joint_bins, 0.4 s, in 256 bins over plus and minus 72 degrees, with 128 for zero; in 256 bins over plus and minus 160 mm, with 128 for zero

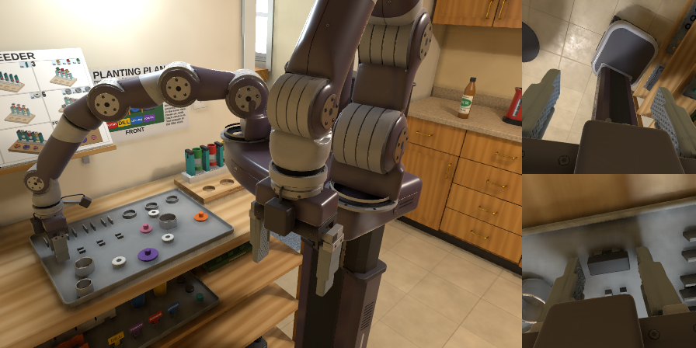R joints 27 82 9 52 0 38 -34, 517 -421 911, 1 0 -100, 12 -99 0, 55. L joints 17 -14 31 127 0 36 0, 280 255 1214, -1 0 -100, 29 -96 0, 94. Torso joints 917. Base. Camera 551 548 1538, -54 -73 -42, -81 58 3

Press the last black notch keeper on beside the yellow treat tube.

128 129 128 127 128 128 129 40 128 128 128 128 128 128 128 255 128 128 128 128
